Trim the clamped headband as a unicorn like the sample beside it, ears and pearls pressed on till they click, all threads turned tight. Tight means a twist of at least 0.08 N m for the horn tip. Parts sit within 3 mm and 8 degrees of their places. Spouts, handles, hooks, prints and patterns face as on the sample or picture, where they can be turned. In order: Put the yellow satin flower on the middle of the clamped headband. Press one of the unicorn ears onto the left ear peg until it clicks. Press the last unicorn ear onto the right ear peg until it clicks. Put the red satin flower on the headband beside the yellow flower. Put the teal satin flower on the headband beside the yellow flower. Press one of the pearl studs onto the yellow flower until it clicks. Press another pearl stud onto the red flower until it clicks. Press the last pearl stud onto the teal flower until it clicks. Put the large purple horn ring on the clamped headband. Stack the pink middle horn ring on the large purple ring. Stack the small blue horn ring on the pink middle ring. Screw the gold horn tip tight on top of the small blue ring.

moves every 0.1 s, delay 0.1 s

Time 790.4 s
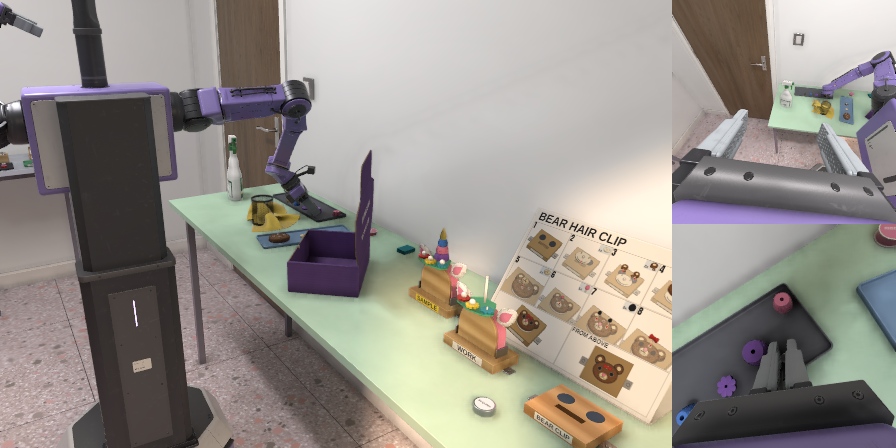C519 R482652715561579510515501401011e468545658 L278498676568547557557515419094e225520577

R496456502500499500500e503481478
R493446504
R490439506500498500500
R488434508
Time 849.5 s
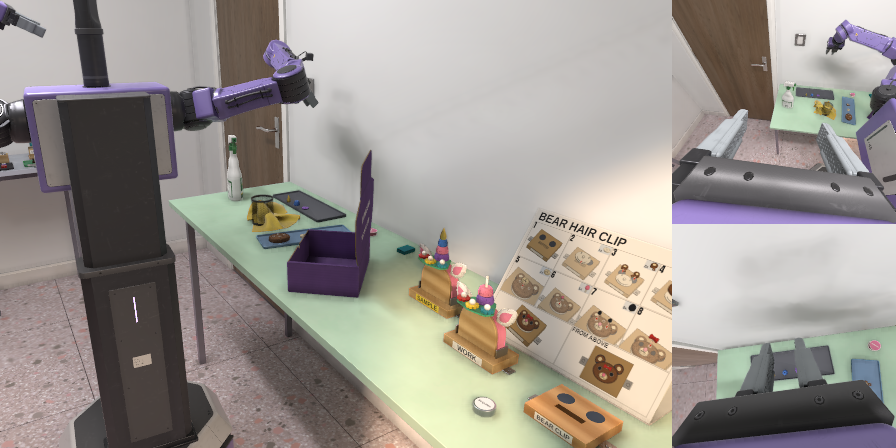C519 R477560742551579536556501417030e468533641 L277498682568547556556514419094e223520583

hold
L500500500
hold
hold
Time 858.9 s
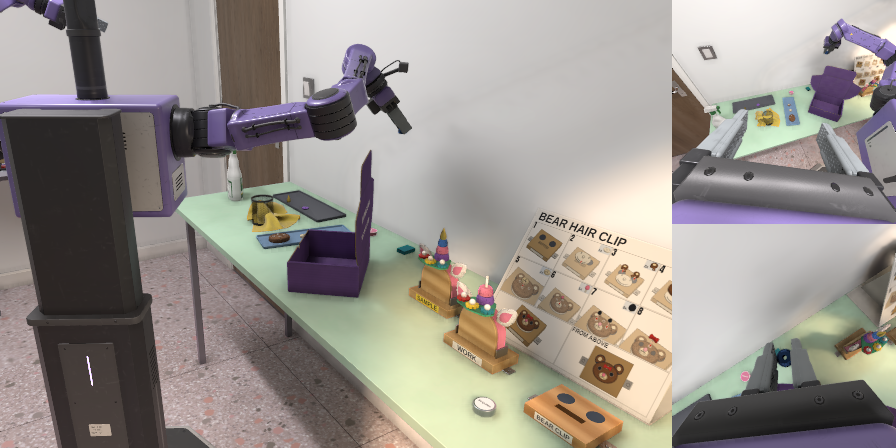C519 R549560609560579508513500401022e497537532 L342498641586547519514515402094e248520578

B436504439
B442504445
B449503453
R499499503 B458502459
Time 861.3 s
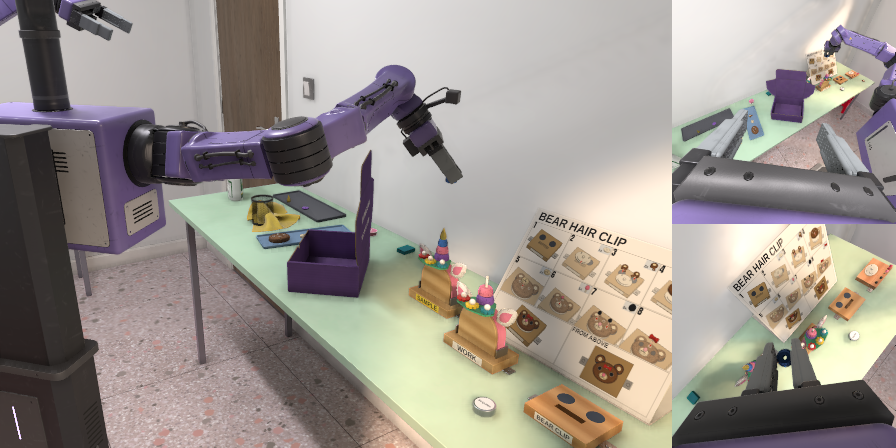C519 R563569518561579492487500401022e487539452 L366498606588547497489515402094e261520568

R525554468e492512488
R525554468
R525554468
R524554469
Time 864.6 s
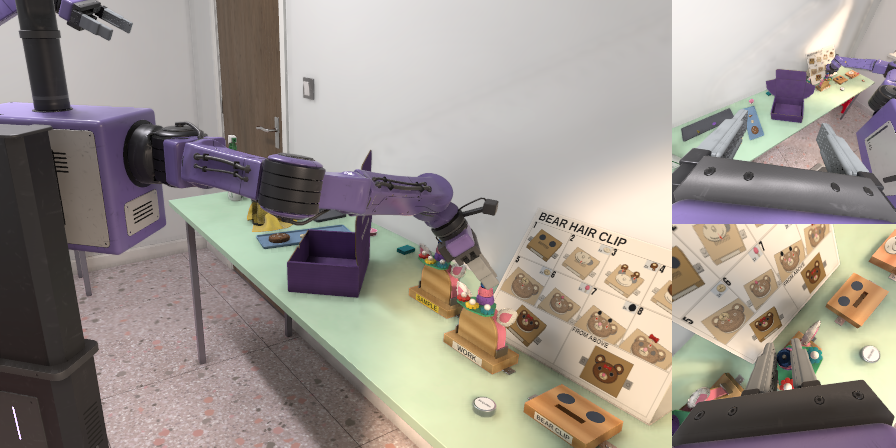C519 R579615498561579493487501401022e484551448 L367498606588547497489515402094e261520568

hold
R500500500500501500505
hold
hold
hold
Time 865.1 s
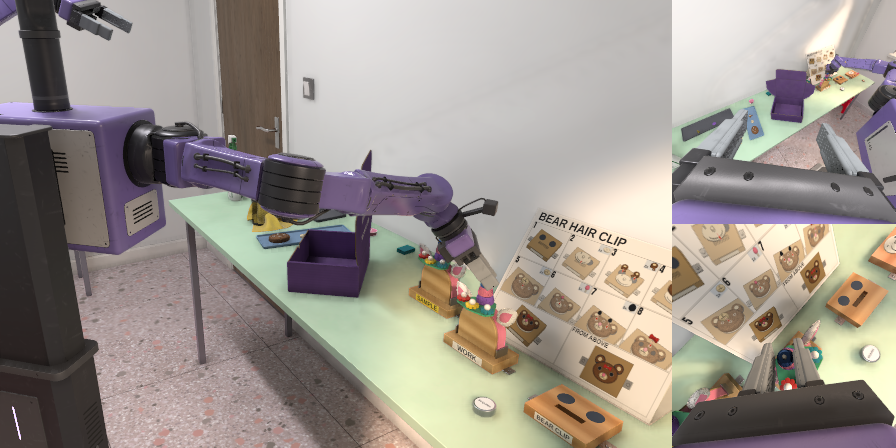C519 R579615498561579493487501401027e484551448 L367498606588547497489515402094e261520568

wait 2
R494493500
R488485501
R481472503500500502500
R477462506501500503500
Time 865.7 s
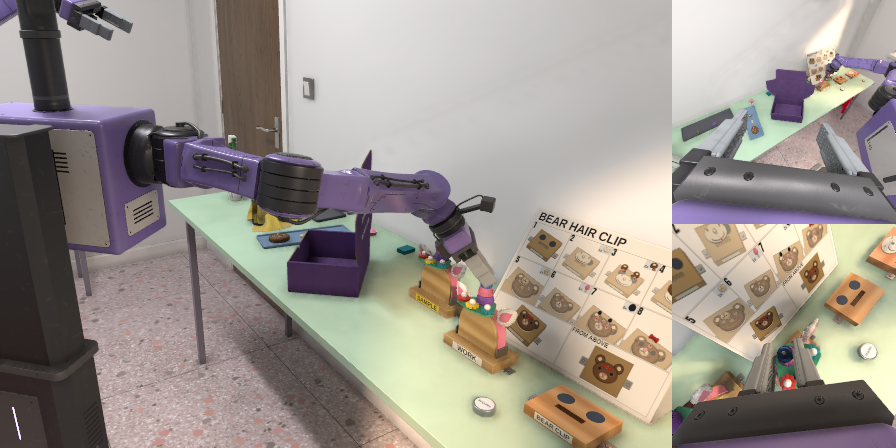C519 R577613498561579493486501401027e484551447 L367498606588547497489515402094e261520568

R474452509501500506500
R473445512502500509497
R473440513502501512500
R473438514502501513496e502478505
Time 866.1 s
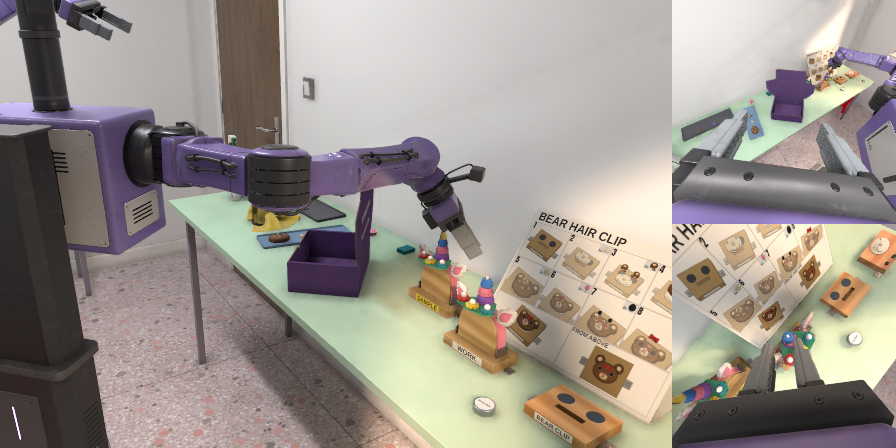C519 R569597501556583494486502401027e480547444 L366498606588547497489515402094e261520568

R472437515502501513500e504476508
R472437516502501513500e505475510
R472436516502501513500e506476512
R472437515502501513500e507474515
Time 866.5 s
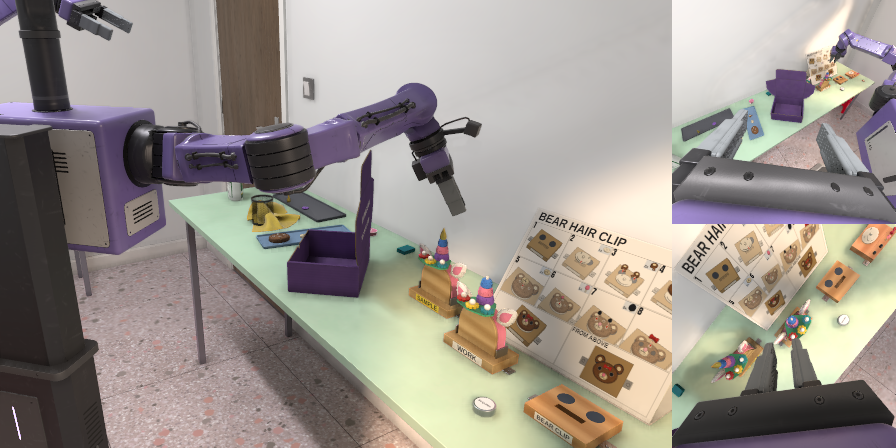C519 R560577505544590495484502401023e481540445 L367498606588547497489515402094e261520568

R473439514502501513500e506473516
R475444513502501512500e505472517
R480455511501500510500
R486468509501500507500
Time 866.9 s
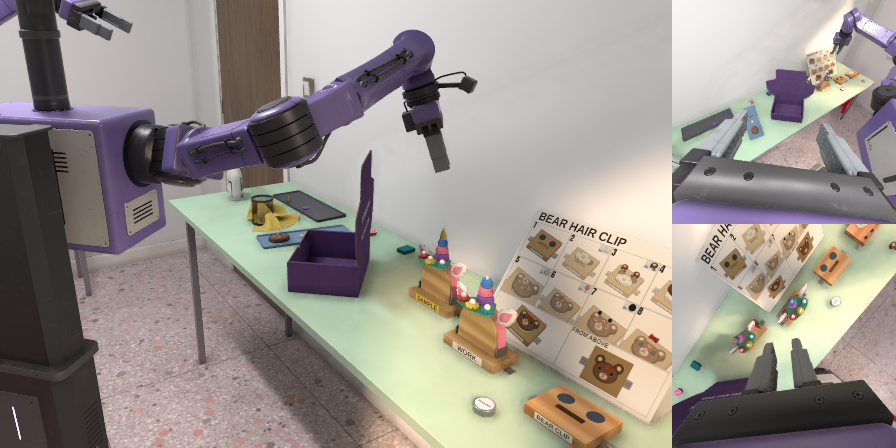C519 R552557509531595496483502401023e483531450 L367498606588547497489515402094e261520568

R492482505
hold
hold
hold
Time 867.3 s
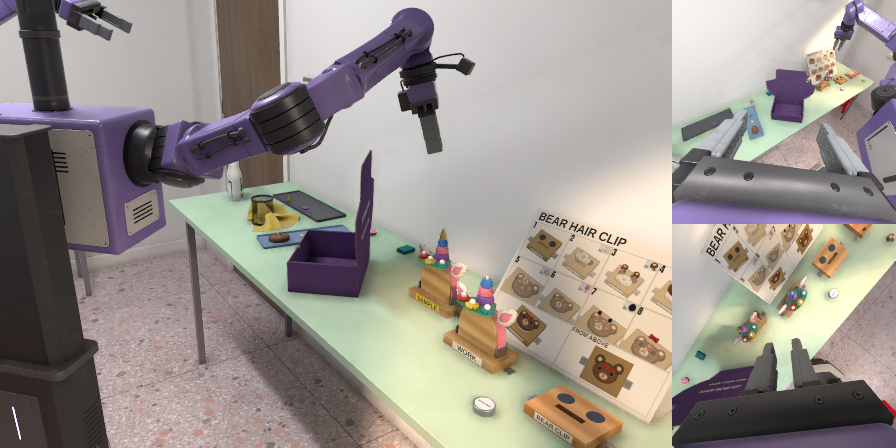C519 R549551511526596497483502401023e483527453 L366498606588547497489515402094e261520568

hold
hold
B502500502
B509500509
B519500520
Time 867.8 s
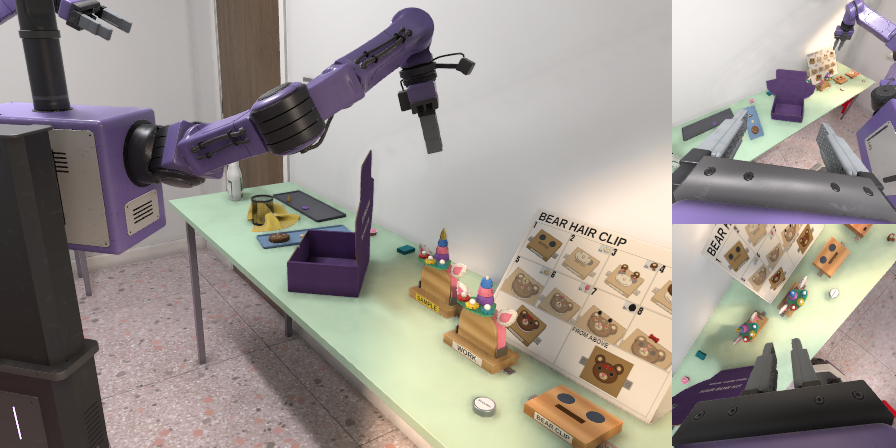C519 R549551512526596497484502401023e483527453 L366498606588547497489515402094e261520568

B530501527
R499500507 B540501531
L499502506 B549501539
R500500504 B557501548
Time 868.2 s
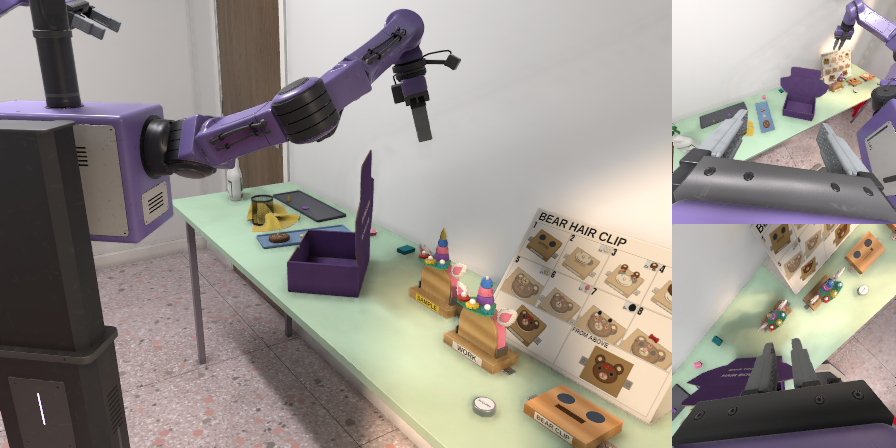C519 R548551546527596500495502400023e488527476 L355498618588547507500515401094e256520568

B563502558
B567502565
L497501502 B571503571
R497499502 B573503574
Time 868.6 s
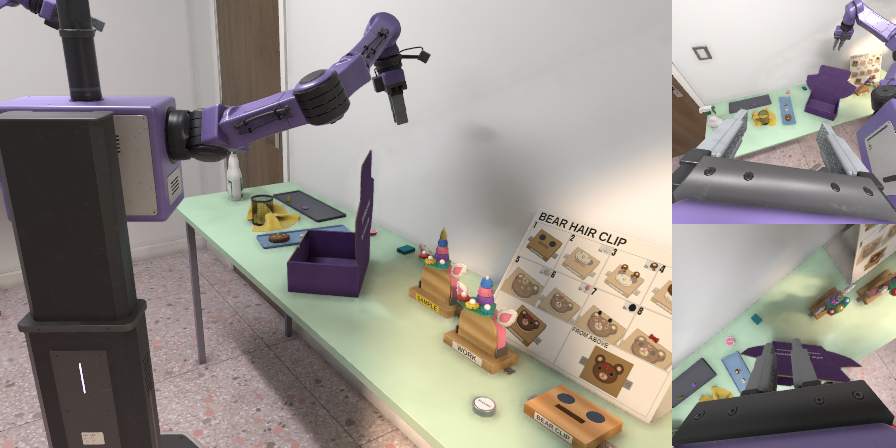C519 R539551603526596505512502401023e493527522 L337498640585547523518515403094e248520573

B573503577
R498499501 B571503576
B569503575
B565503571
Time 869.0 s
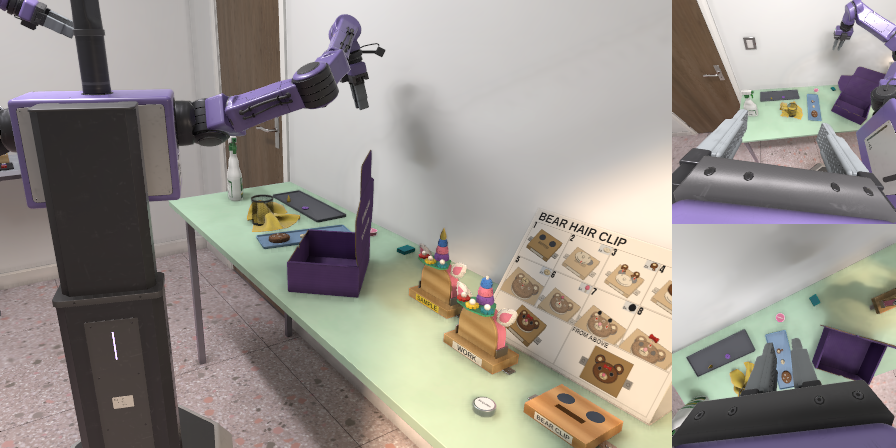C519 R515551667524596510533501406023e488527577 L310498661579547540538515409094e237520576

B559503565
R500499498 B551502557
B543501548
R502499496 B534501537
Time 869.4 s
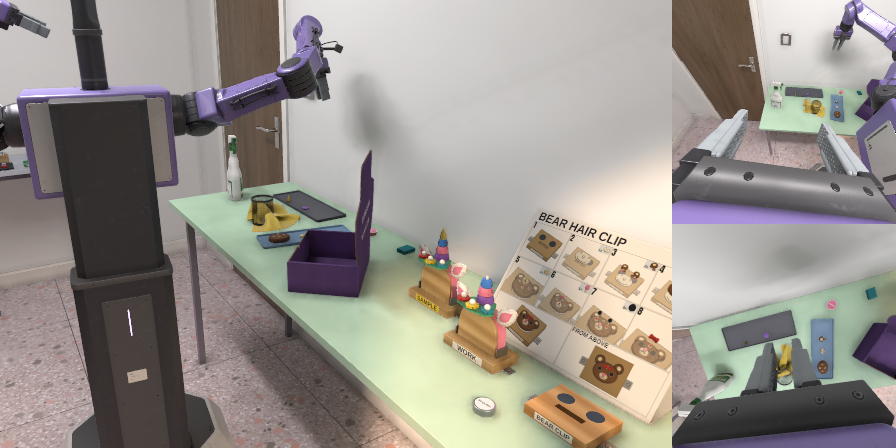C519 R489551710523596514548501412023e474527623 L287498671571547552552514416094e228520575

B525500528
R502500497 B514500517
R503500496 L503499499
hold
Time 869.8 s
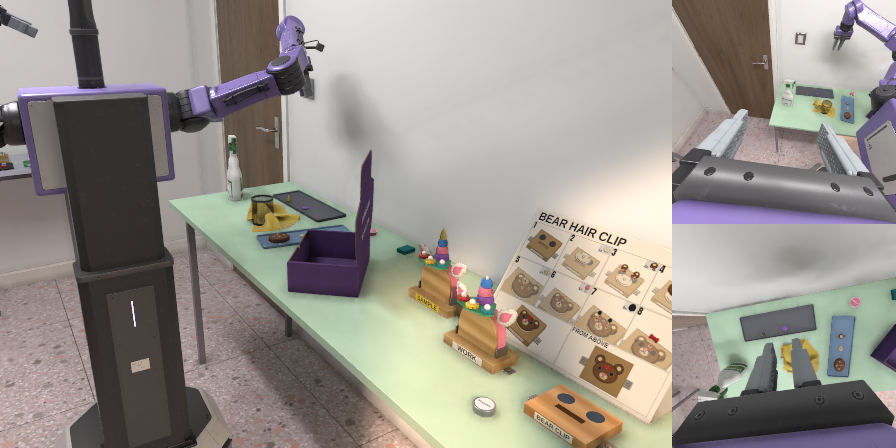C519 R473551730522596515554501416023e465527642 L275499675567547558558514420094e223520575

R503499496
hold
hold
hold
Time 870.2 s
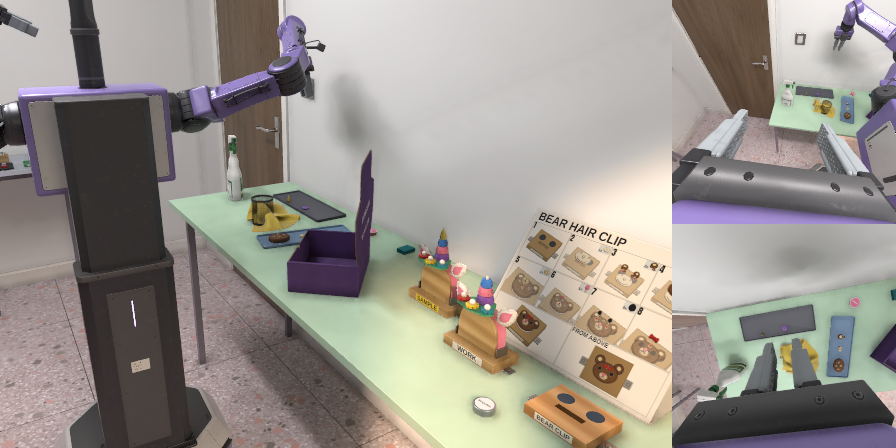C519 R474551729521596516555502416023e465527642 L276498674567547558559515420094e224520575

L499500500
hold
hold
hold
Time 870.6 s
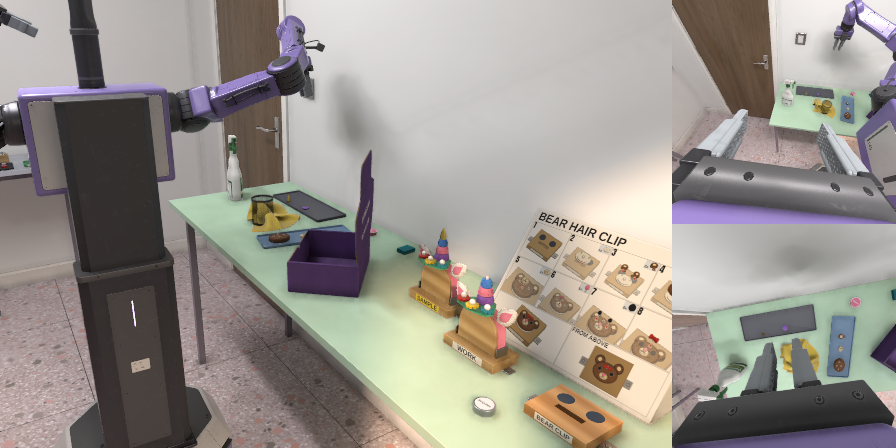C519 R473551729521596516555502416023e465527642 L276498674567547558559515420094e224520575

hold
R497509503
R495519506499500501500
R492536510498500503500
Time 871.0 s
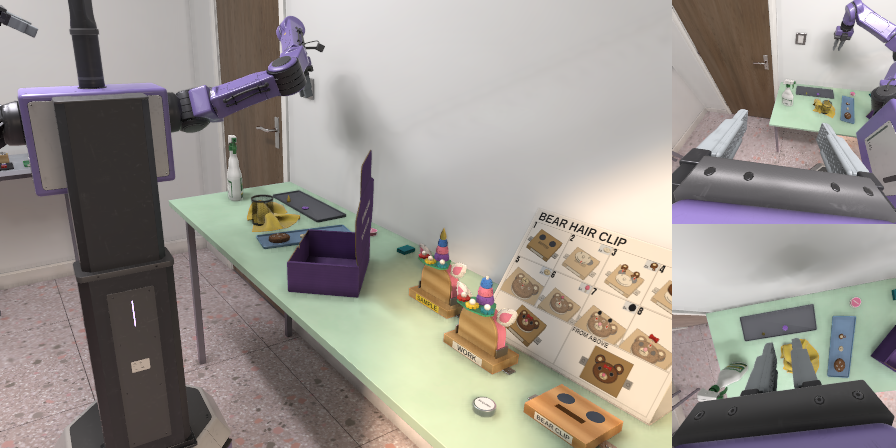C519 R473552730521596516555502416023e465527642 L275498674567547558559515420094e224520575

R489549515497500504500
R486560518497501505500
R484565520497501505500
R483567520497501505500e502522517
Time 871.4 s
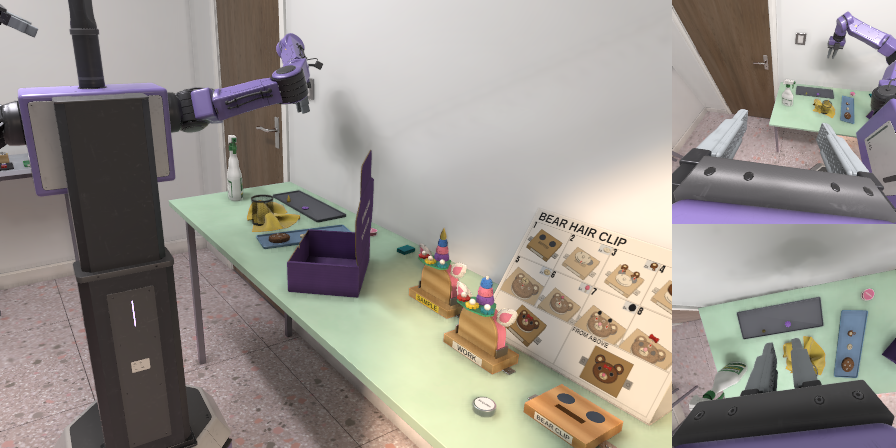C519 R470565733518598513554501416023e466533645 L275498674567547558559515420094e224520575

R483567520497500505500e500519520
R484567520497500505500e498515522
R484567520497500505500
R484567520497500505500
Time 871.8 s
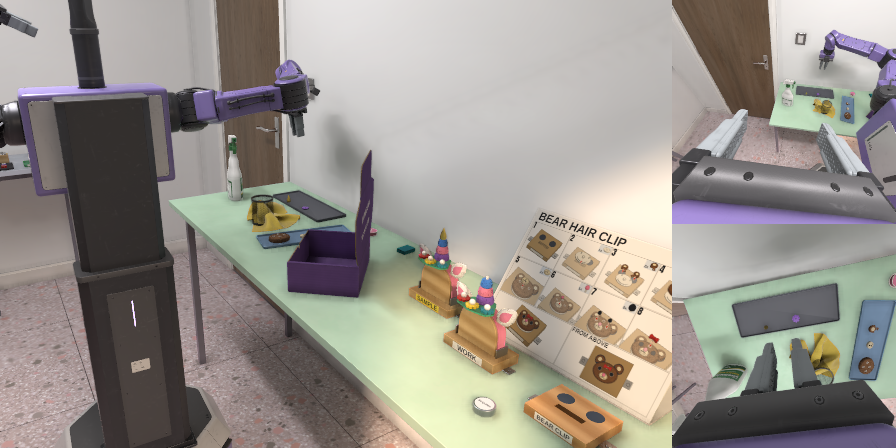C519 R464590741512599509554501416023e467540652 L275498674567547558559515420094e224520574

R484567520497500505500
R484567520497501504500
R484566520497501504500
R484566520497501504500
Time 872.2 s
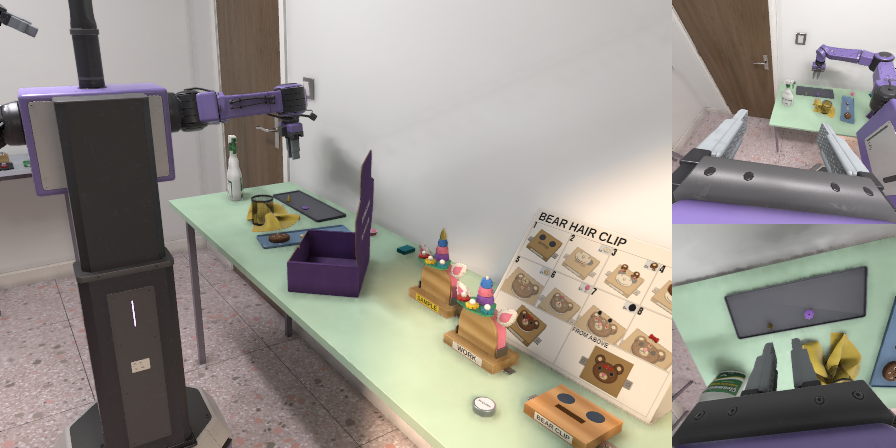C519 R459609747507600505553501415023e465546661 L275498674567547558559515420094e224520575

R484566520497500505500
R486563518498500505500
R488557515498500504500
R493545510
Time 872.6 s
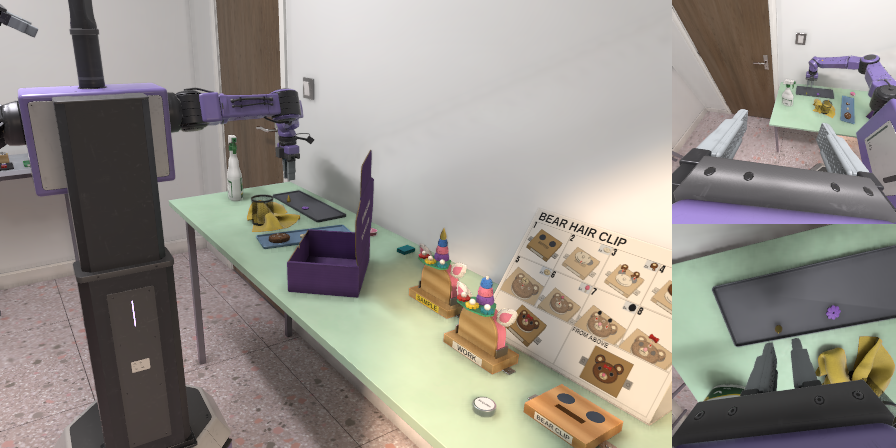C519 R454634754501600501553500415023e460551673 L275498674567547558559515420094e224520574

R496533505
R499519501
R499509500
hold
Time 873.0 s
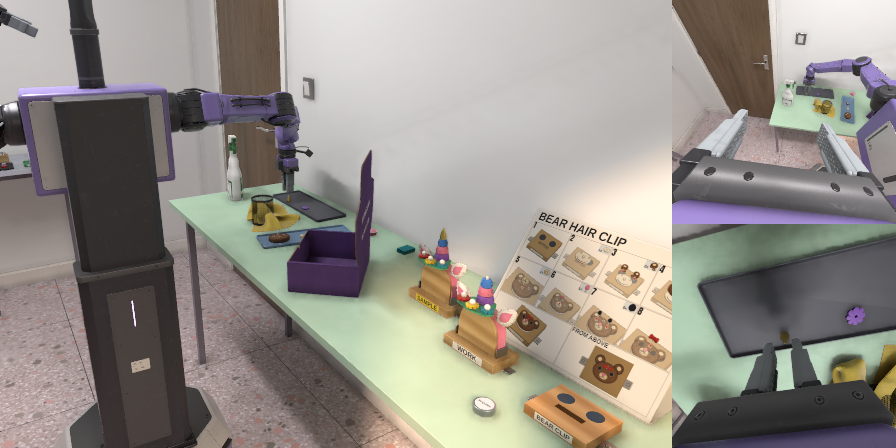C519 R452645756500600500553500415023e455555679 L275498674567547558559515420094e224520575

hold
R500500500
hold
R500503500
R500510499
R500518499
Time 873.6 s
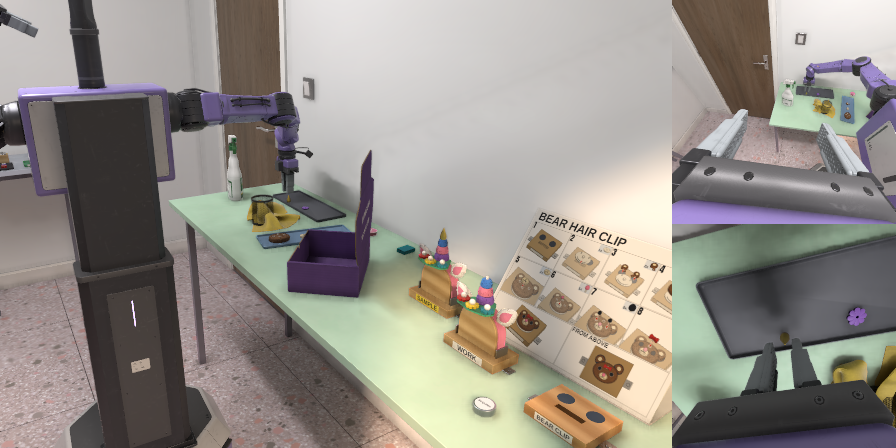C519 R452645756500600500553500415023e455555679 L275498674567547558559515420094e224520575

R500522499
R501522500
R501518500
R500513500
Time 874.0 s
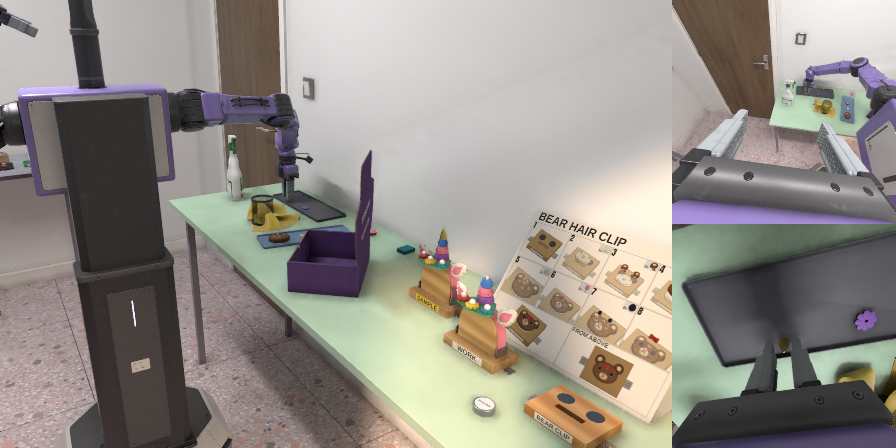C519 R452651756500600500553500415023e453557681 L275498674567547558559515420094e224520575

R500507499
hold
hold
hold
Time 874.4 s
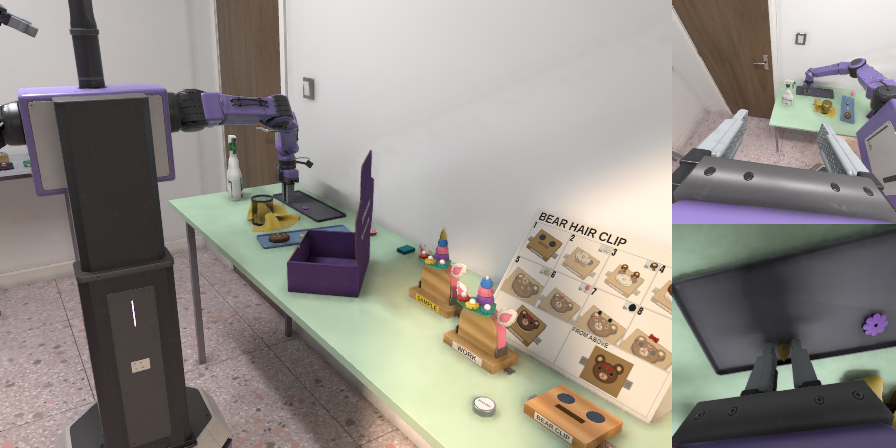C519 R452655755500600500553500415023e452558683 L275498674567547558559515420094e224520575

R500500500500500500494
hold
R500500500500500500494
hold
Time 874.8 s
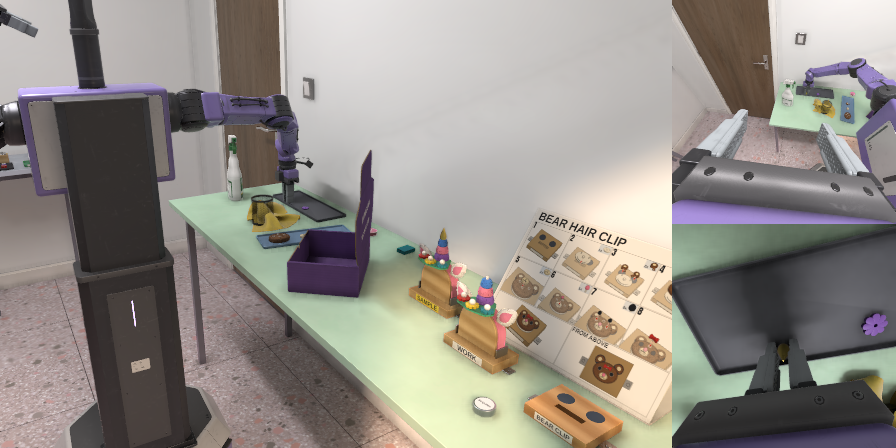C519 R452655755500600500553500415017e452558682 L275498674567547558559515420094e224520575

R500499500500500500495
hold
R500499500500500500495
R500500500
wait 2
R500491500
R501480499
R503468497500497500500
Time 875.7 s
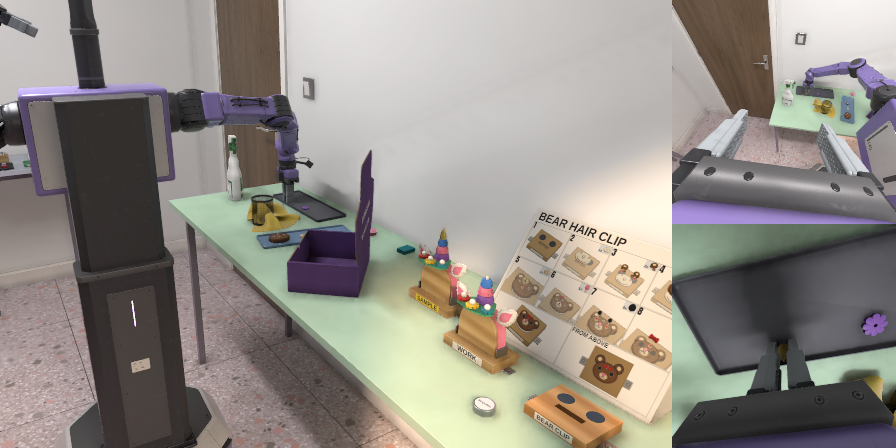C519 R452654755500600500553500415014e452558682 L275498674567547558559515420094e224520575

R507462494500493500500
R511459490500486501500
R515458487500480501500
R518459484500476500500
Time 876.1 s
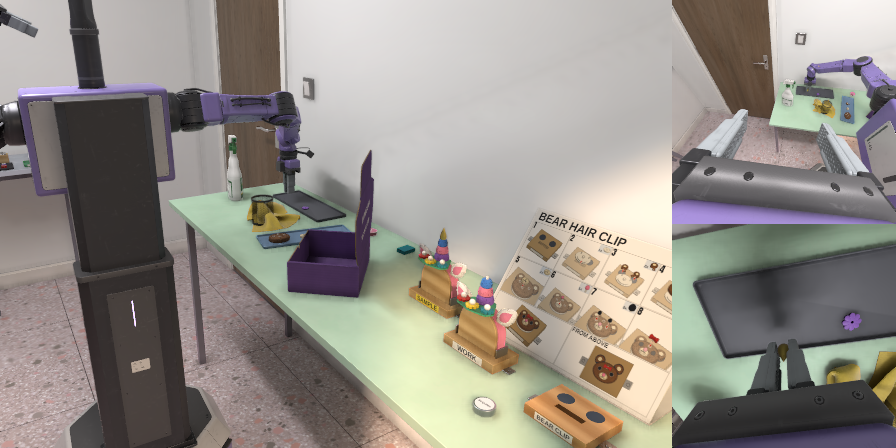C519 R454643754500600500558501419014e457554677 L275498674567547558559515420094e224520575

R520459484500475500500e514485475 Le500500499
R520459483499475500500
R520459483499475500500
R520459483499475500500
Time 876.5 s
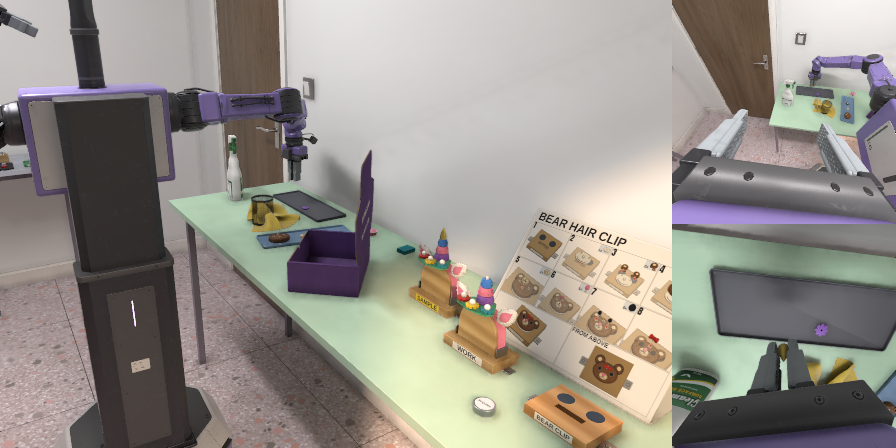C519 R460630749499600501578501437014e462550668 L275498674567547558559515420094e224520574

R520459483500475500500
R520459483500475500500
R520459483500475500500
R520459483500475500500
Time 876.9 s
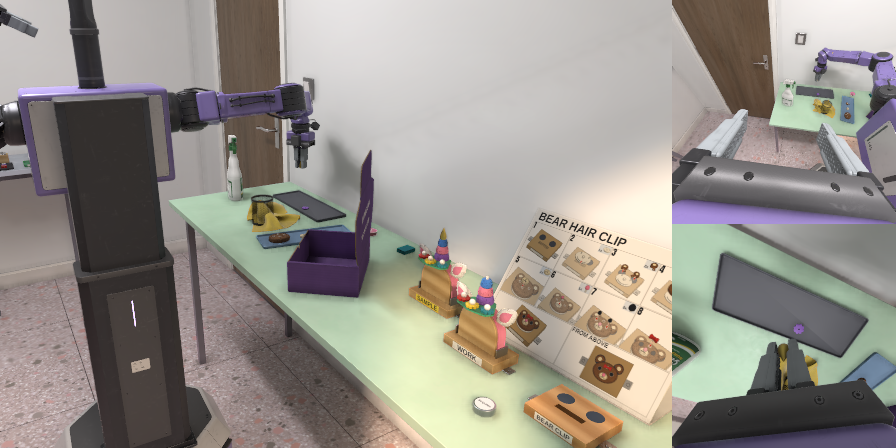C519 R467616743499600500592501462014e465546661 L275498674567547558559515420094e224520574

R520460483499475500500
R520460483499475500500
R521459483499475500500e501483485
R520459484500475500500
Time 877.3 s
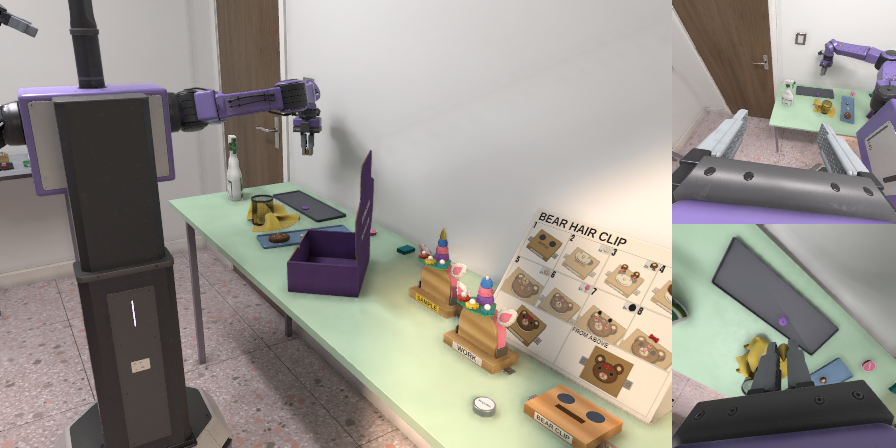C519 R474603738500600500599500489014e466542654 L275498674567547558559515420094e224520574

R520459484500475500500
R520459483500475500500
R520459483500475500500
R520459483500475500500
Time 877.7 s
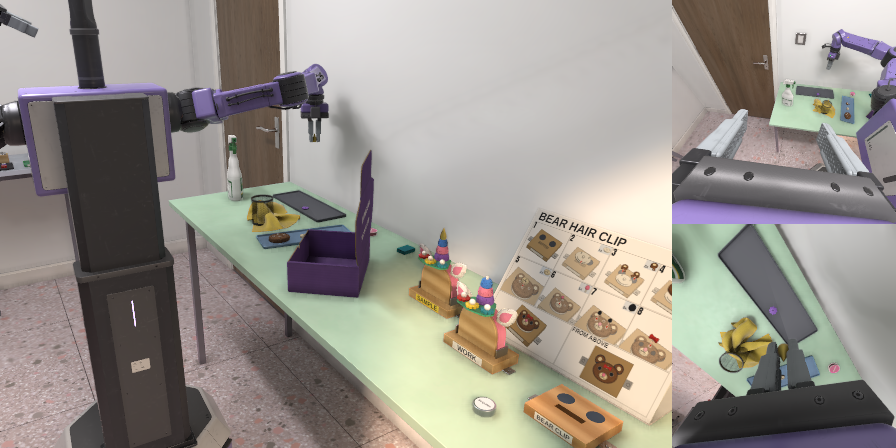C519 R479591733500600500599500514014e466536650 L275498674567547558559515420094e224520574

R520459484500475500500
R520460483499475500500
R520460484499475500500
R519461484500476500500
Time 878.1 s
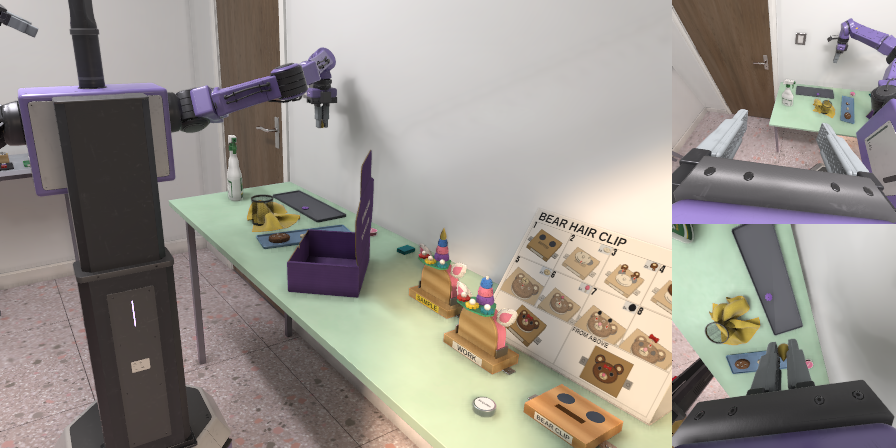C519 R487576727500600500590500544014e466531646 L275498674567547558559515420094e224520574

R518463485500477500500e492477497
R514470488500482500500
R510479491500487500500
R505488496500493500500
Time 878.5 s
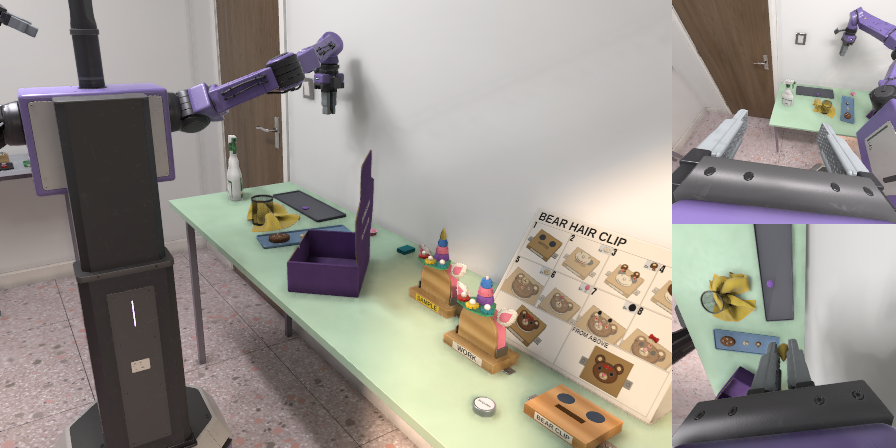C519 R493564722500600499575501566014e463524645 L275498674567547558559515420094e224520574

hold
hold
hold
hold
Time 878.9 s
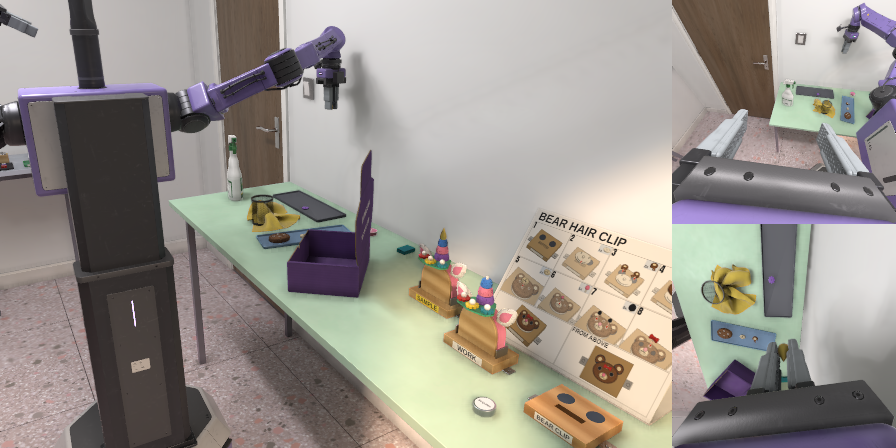C519 R494561721500600499571501570014e462522645 L275498674567547558559515420094e224520574

R500500499
B495500496
B487500488
B476500477
R503499496 B467501467
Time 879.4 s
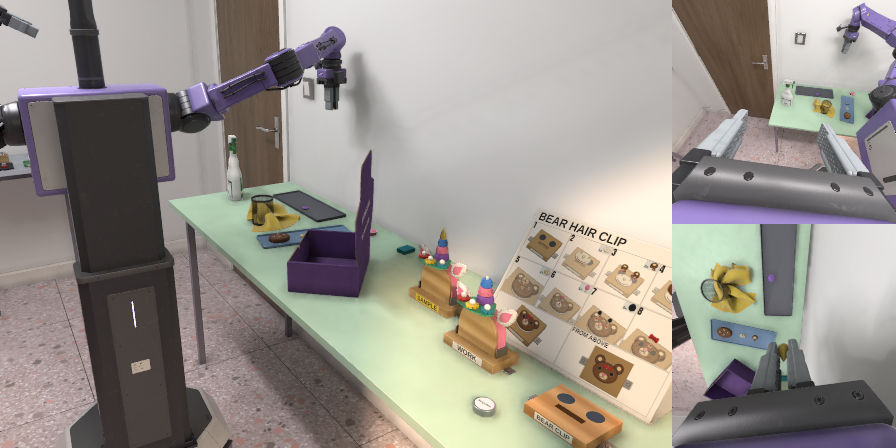C519 R495561720500600499571501570014e464522643 L276498674567547558558514420094e225520574

R504499495 L504498495 B457502458
L504498497 B449503450
B442503446
B436504441
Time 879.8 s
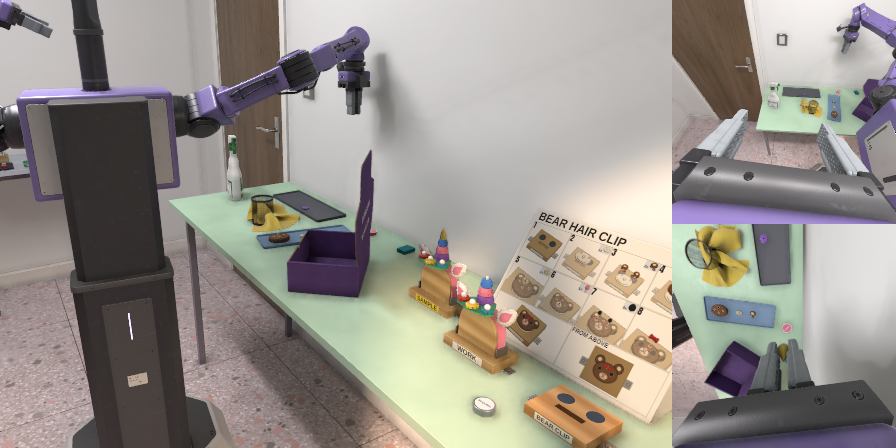C519 R516561688500600499578501562014e476522616 L293498666573547550549515414094e231520573

R500499498 B431504438
R500499497 B428505434
B426505433
B426505432
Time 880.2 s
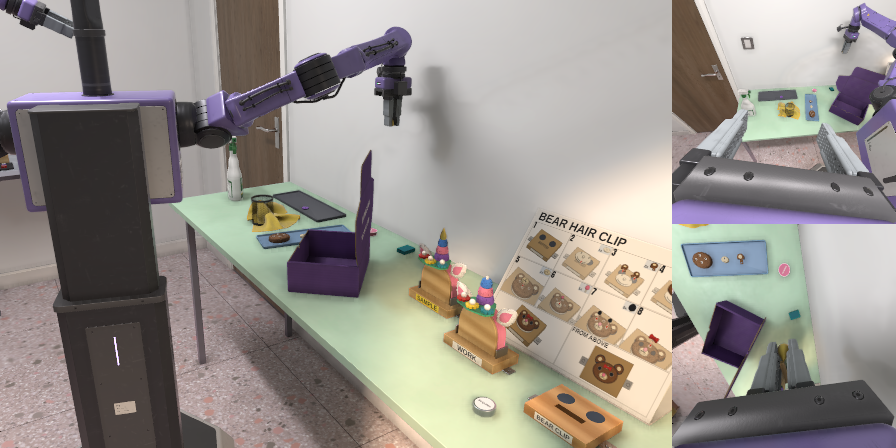C519 R539561642500600499587501550014e490522570 L316498653579547539536515408094e241520569

B426505435
B429505437
B432505440
B438504446
